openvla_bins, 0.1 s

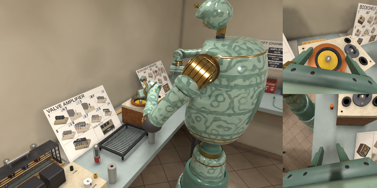R 266 -92 1543, -9 99 7, -96 -11 26, 41. L -4 15 1342, -37 23 90, 89 -18 41, 106. Base. Camera 735, 0 -92 -40

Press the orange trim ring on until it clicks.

128 128 128 128 128 128 95 128 130 129 128 128 128 247 128 128 128
